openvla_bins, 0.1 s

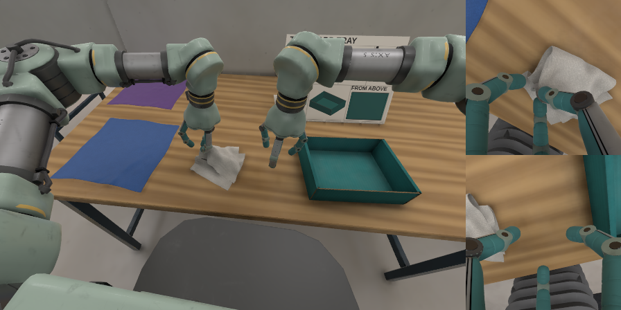R 121 -7 506, 0 66 75, 60 60 -53, 66, tips 0 -41 147, 35 20 146, -36 21 147. L -90 -32 557, -10 65 75, 53 -61 59, 17, tips 0 1 144, 29 -17 146, -10 -11 145. Base. Head 9 49. Camera 1277, 0 -66 -75

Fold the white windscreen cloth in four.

128 128 128 128 128 128 119 128 128 128 128 128 128 128 128 128 128 127 128 128 128 128 38 128 128 128 128 128 128 128 128 128 128 128 128 128 128
